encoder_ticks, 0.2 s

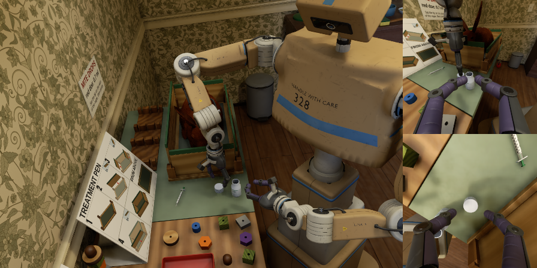R joints 91 34 -122 111 -60 -10 -107, 326 -258 60, 0 0 -100, 2 -100 0, 53, tips 0 -34 146, 0 35 147. L joints 33 14 -53 82 -53 10 112, 304 -93 140, -14 -96 -26, -99 15 0, 12, tips 0 17 145, 0 -12 144. Torso joints 568. Base. Camera 850 468 984, -44 -66 -61, -78 62 -12
3083,2433,663,3307,1365,1929,828,53,0,-34,146,0,35,147,2421,2210,1449,2979,1443,2166,3319,12,0,17,145,0,-12,144,568,0,0,2048

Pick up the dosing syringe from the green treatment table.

3142,2447,688,3357,1317,1974,865,51,0,-34,146,0,33,146,2421,2210,1449,2978,1443,2165,3319,24,0,21,146,0,-20,147,568,0,0,2048
